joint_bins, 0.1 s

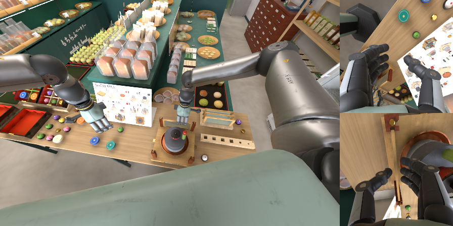R joints 92 32 -119 101 -62 2 -2, 474 -162 159, -9 4 -99, -93 34 10, 16, tips 0 -18 145, 23 16 147, 0 16 147, -23 16 146. L joints 117 49 -122 122 -72 9 0, 447 251 307, -1 -1 -100, 94 34 -1, 31, tips 0 25 145, 23 -24 146, 0 -24 146, -23 -23 146. Torso joints 930. Base. Camera 126 -13 804, 54 -11 -83, -19 -98 0

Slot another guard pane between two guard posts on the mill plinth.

132 133 128 130 126 131 124 33 128 128 128 128 128 128 128 128 128 128 128 128 128 128 128 128 128 128 128 64 128 128 128 128 128 128 128 128 128 128 128 128 128 128 128 128
